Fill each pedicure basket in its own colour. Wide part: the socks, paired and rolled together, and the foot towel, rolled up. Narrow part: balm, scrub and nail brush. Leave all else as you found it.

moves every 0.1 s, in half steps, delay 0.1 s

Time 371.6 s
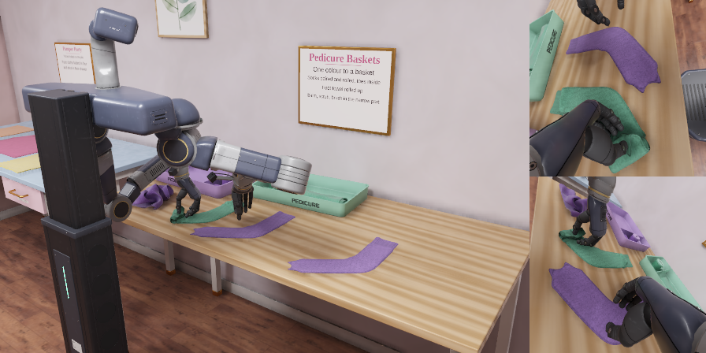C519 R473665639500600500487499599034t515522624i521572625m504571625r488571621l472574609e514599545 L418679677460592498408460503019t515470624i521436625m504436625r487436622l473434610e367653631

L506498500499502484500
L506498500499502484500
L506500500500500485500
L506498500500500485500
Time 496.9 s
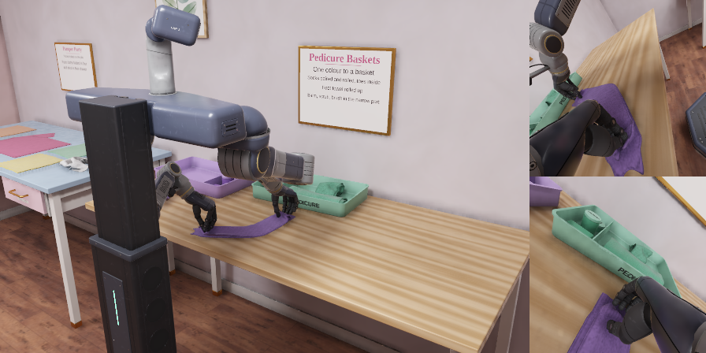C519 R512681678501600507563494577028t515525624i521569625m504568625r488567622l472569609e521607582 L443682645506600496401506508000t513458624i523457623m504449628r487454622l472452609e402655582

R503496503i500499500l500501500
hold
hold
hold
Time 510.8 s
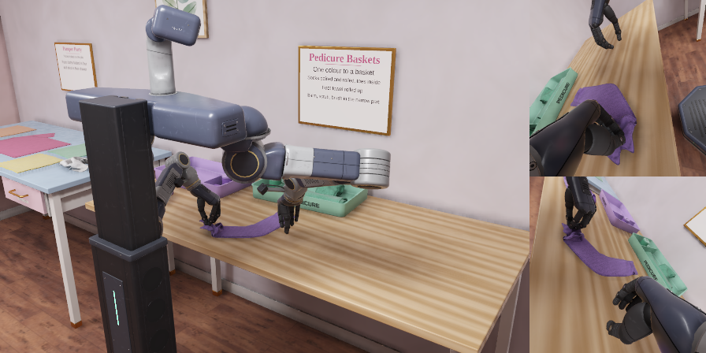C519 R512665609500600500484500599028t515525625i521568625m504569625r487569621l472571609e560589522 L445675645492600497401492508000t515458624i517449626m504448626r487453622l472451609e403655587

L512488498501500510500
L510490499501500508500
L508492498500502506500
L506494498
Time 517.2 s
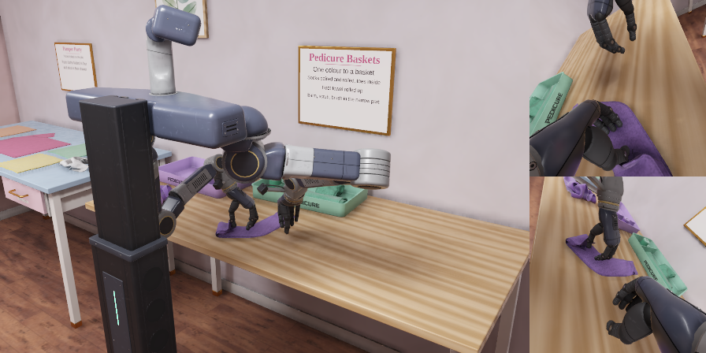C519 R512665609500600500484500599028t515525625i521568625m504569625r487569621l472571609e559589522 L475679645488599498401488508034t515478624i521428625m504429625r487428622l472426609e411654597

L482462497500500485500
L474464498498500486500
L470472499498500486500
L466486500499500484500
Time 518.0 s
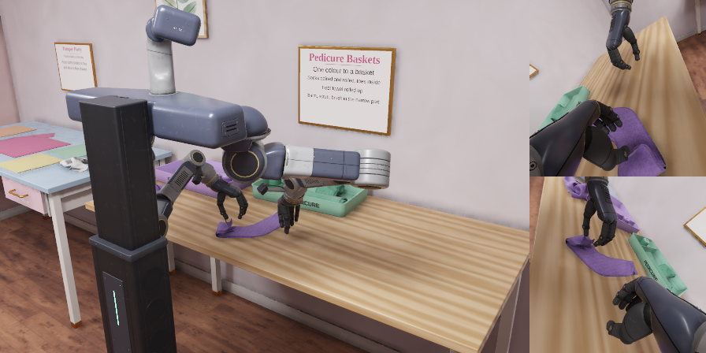C519 R512665609500600500484500599028t515525625i521568625m504569625r487569621l472571609e560589522 L467669644511599496401512508034t515478624i521428625m504429625r487428622l472426609e405655591

L465500501500500485500
L468500500498500488500
L473500500498500488500
L479500500499500490500
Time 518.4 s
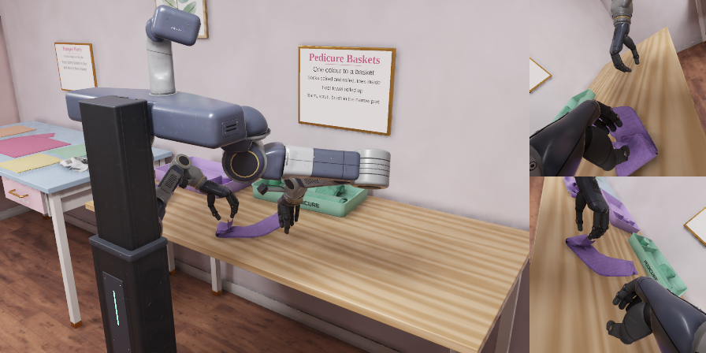C519 R512665609500600500484500599028t515525625i521568625m504569625r487569621l472571609e559589522 L460669645522597495403523508034t515478624i521428625m504429625r487428622l472426609e403655586

L485500500500500494500
L491500499
hold
hold
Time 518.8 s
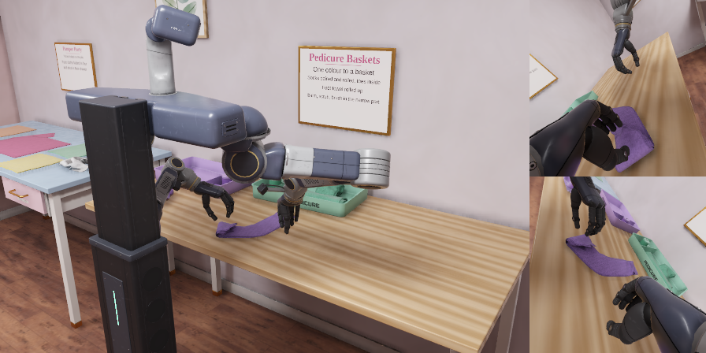C519 R512665609500600500484500599028t515525625i521568625m504569625r487569621l472571609e560589522 L457669645528596495404528508034t515478624i521428625m504429625r487428622l472426609e402655584

L499500498
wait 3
L489512499499500496500
L481526500498500494500
L481532500498500494500
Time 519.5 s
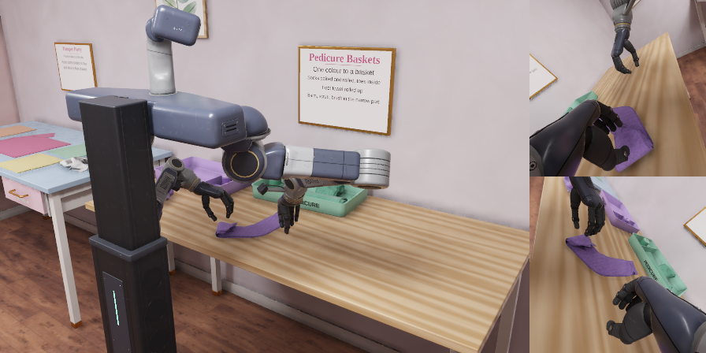C519 R512665609500600500484500599028t515525625i521568625m504569625r487569621l472571609e560589522 L457670645528596495404528508034t515478624i521428625m504429625r487428622l472426609e402655584

L487534500498500494500
L494536500500500494500
L498534501500500494500
L497520499
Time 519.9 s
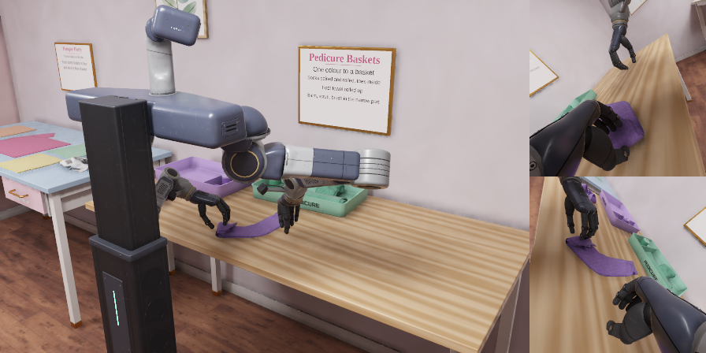C519 R512665609500600500484500599028t515525625i521568625m504569625r487569621l472571609e560589522 L454678645533594493406533507034t515478624i521428625m504429625r487428622l472426609e401655581

hold
hold
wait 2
L500500500
hold
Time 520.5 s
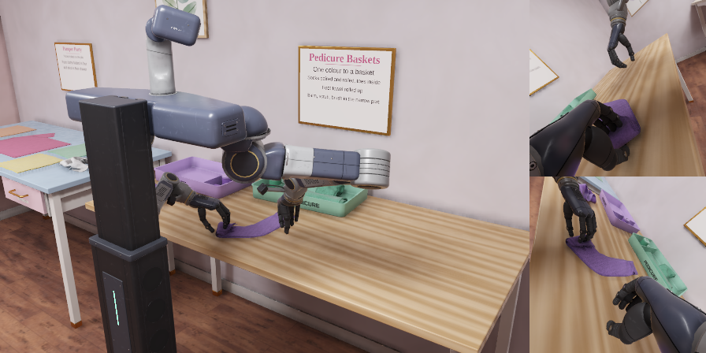C519 R512665609500600500484500599028t515525625i521568625m504569625r487569621l472571609e560589522 L454681645534594493406534507034t515478624i521428625m504429625r487428622l472426609e401655580

L499502498
L499504498
L501504497
L501504497
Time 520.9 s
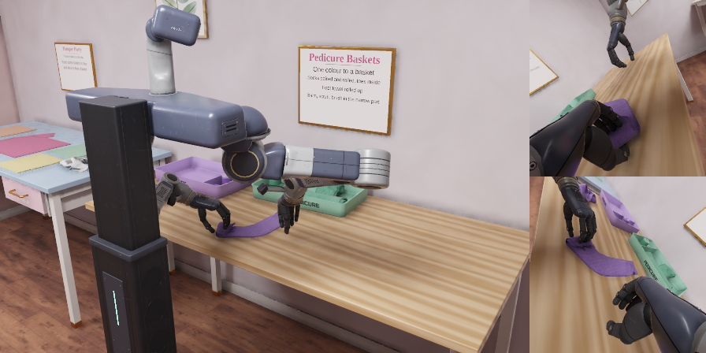C519 R512665609500600500484500599028t515525625i521568625m504569625r487569621l472571609e559589522 L454681645534594493406534507034t515478624i521428625m504429625r487428622l472426609e401655580

Lt500500501
hold
hold
hold
Lt500501500
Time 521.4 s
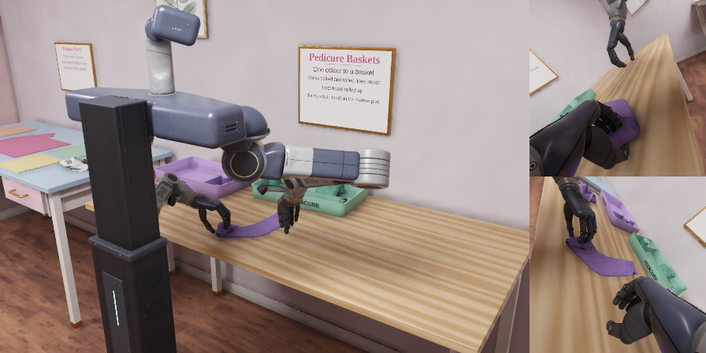C519 R512665609500600500484500599028t515525625i521568625m504569625r487569621l472571609e559589522 L454681645534594493406534507033t515477624i521428625m504429625r487428622l472426609e401655580

Lt500499500i500501500r500501500l500501500
L502504499t500495500i500505500m500505500r500505500l500505500
L504504499
L504502499t500496500i500505500m500505500r500505500l500505500
L504500499t500496500i500505500m500505500r500505500l500505500
L504500499t500496500i500505500m500505500r500505500l500505500
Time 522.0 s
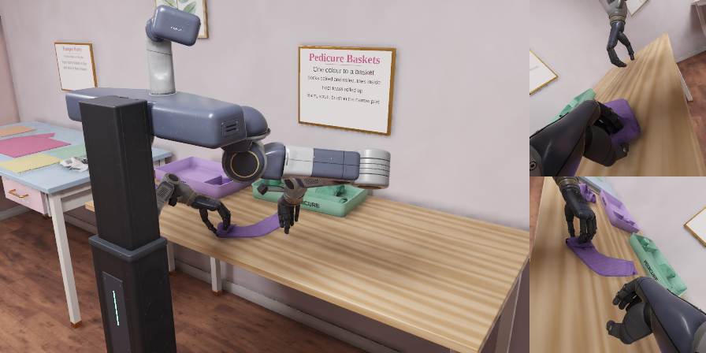C519 R512665609500600500484500599028t515525625i521568625m504569625r487569621l472571609e559589522 L455682645534594493406534507023t515472624i521434625m504434625r487433622l472432609e401655580

L504502499i500505500m500505500r500505500l500505500
L504500499t500496500i500506500m500505500r500505500l500505500
L503500497t500496500i500506500m500505500r500505500l500505500
L504500499t500496500i500506500m500505500r500505500l500505500
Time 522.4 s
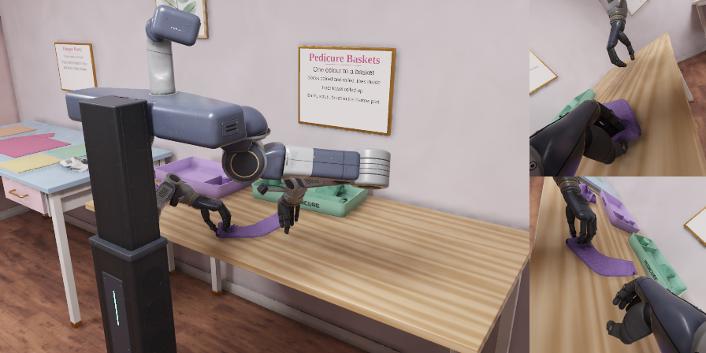C519 R512665609500600500484500599028t515525625i521568625m504569625r487569621l472571609e560589522 L456682645534594493406534507013t515468625i521440626m504440625r487439622l472438609e401655580

L504502499t500495500i500506500m500505500r500505500l501505500
L506502498t500495500i500507500m500506500r500505500l501505500
L506504498t500494499i500507499m500506499r500506500l500505500
Lt500493499i500509498m500506499r500506500l500505500
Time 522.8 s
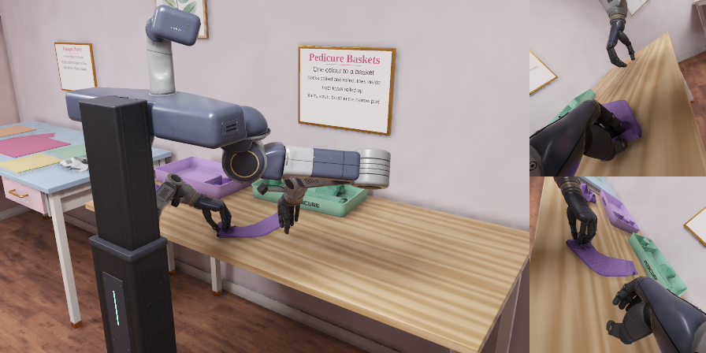C519 R512665609500600500484500599028t515525625i521568625m504569625r487569621l472571609e560589522 L457682645534594493406535508006t515466625i522445627m504444626r487445622l473444609e401655580

Lt500496499m500507499r500506500l500505500
L499502498i499504499r500505499l500505500
L497502499t500489497i498507498m501503499
L496504499500498500500t501478493i498511496m501505497
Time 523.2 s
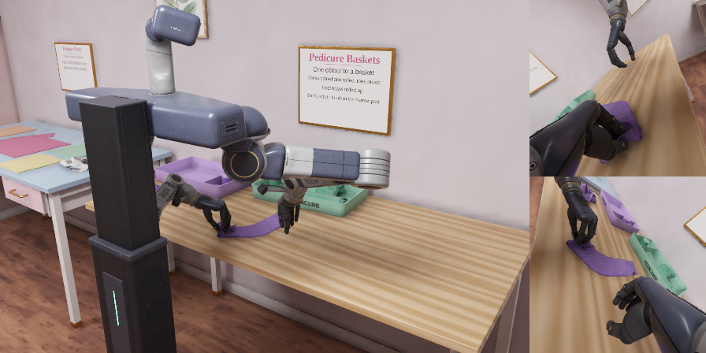C519 R512665609500600500484500599028t515525625i521568625m504569625r487569621l472571609e559589522 L458682645534594494406535508005t515467626i522448626m503448627r487451622l472450609e401655580

Lt502470489i498516494m501507496
hold
L497502499
Lt503472489i500517493
hold
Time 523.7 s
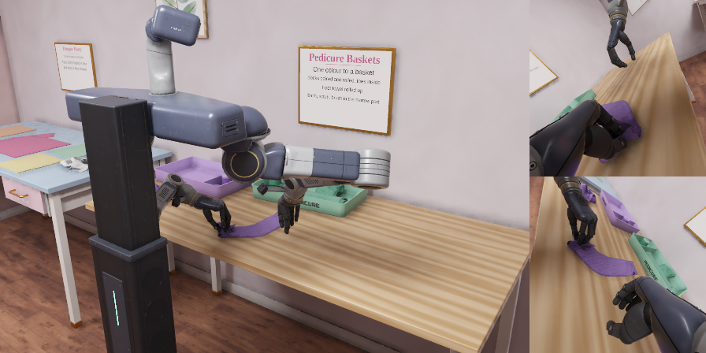C519 R512665609500600500484500599028t515525625i521568625m504569625r487569621l472571609e559589522 L458682645534594494407535507002t514465626i519447626m504447626r487452622l472451609e400655580

L498498501
L498496501501500504500
L499494498500500506500
L501490497501500508500
L502484499501500510500
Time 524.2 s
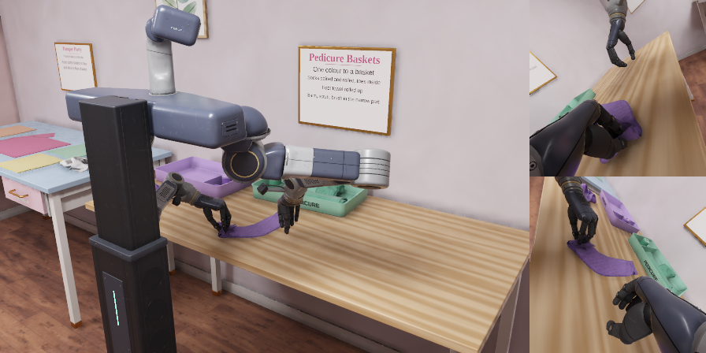C519 R512665609500600500484500599028t515525625i521568625m504569625r487569621l472571609e559589522 L458681645532595494406532507002t515465626i520447626m504448626r487452622l472451609e401655580

L502480499502500512500
L504482499500500513500
L508484498499500511500
L510486499501498510500
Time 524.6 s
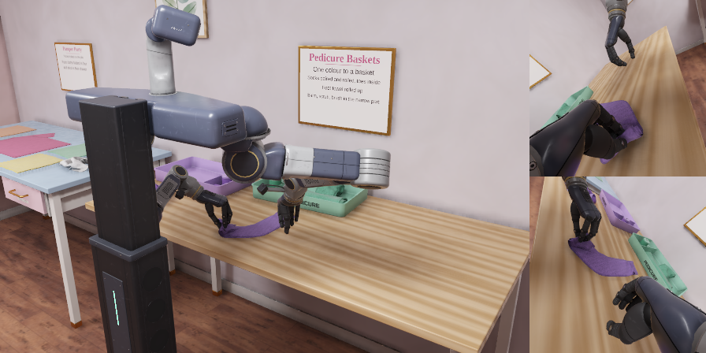C519 R512665609500600500484500599028t515525625i521568625m504569625r487569621l472571609e560589522 L458678645524597494403524507002t515465626i520447626m504448626r487452622l472451609e401655583

L510486499502498512500
L510488497502498512500
L510488497501498510500
L512488498501498510500
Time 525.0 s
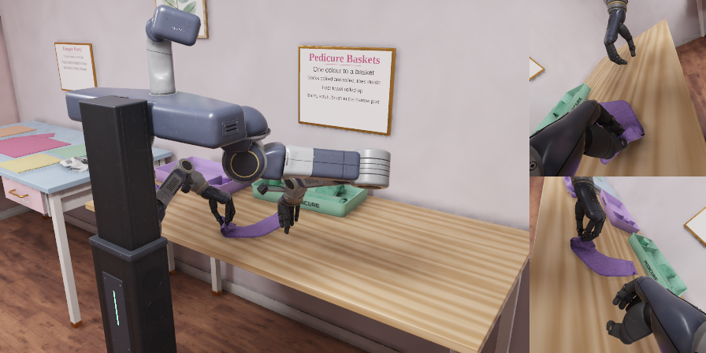C519 R512665609500600500484500599028t515525625i521568625m504569625r487569621l472571609e560589522 L460675644515599495401516506002t515465626i520447626m504448626r487452622l472451609e402655585

L512488498501498510500
L510488499501498510500
L508488499501498508500
L508492498501500508500
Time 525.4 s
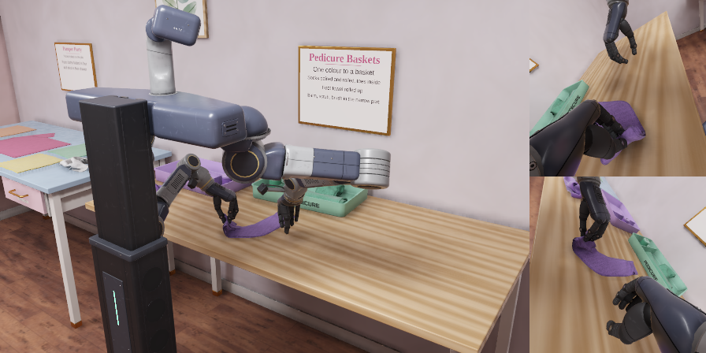C519 R512665609500600500484500599028t515525625i521568625m504569625r487569621l472571609e560589522 L463673644508600496400508505002t515465626i520447626m504448626r487452622l472451609e404655588

L505494496500500506500
hold
hold
hold
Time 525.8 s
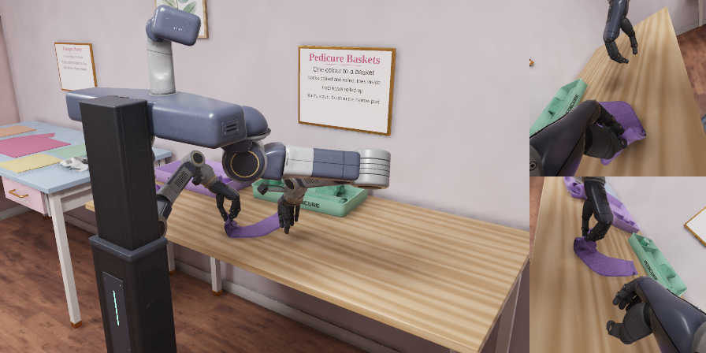C519 R512665609500600500484500599028t515525625i521568625m504569625r487569621l472571609e559589522 L464671644503600496400503504002t515465626i520447626m504448626r487452622l472451609e405655590

hold
L500498500501500504500
L502498499500500506500
L504498499501498508500
L504498499501498510500
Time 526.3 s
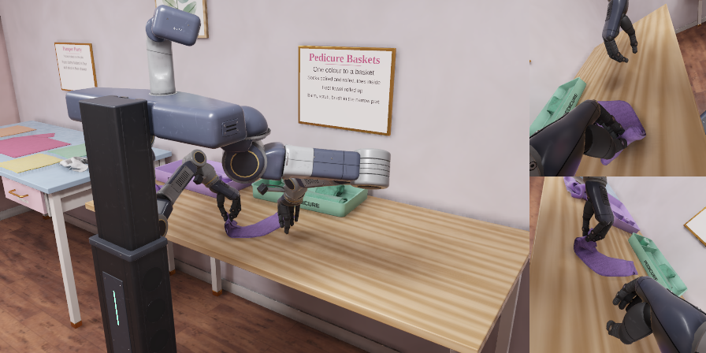C519 R512665609500600500484500599028t515525625i521568625m504569625r487569621l472571609e559589522 L464671644500600496400500504002t515465626i520447626m504448626r487452622l472451609e406655591

L504498499501498510500m501507496
L504498499499498511500
L504498499499500511500
L504498499501500510500
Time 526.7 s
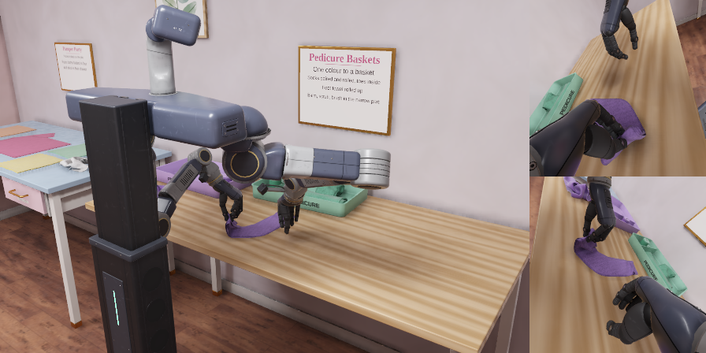C519 R512665609500600500484500599028t515525625i521568625m504569625r487569621l472571609e559589522 L465671644492600496400492503002t515465626i520447626m504448626r487452621l472451609e407654593

L504498499502498512500
L503498497502498512500
L504498499501498510500
L504498499499498511500
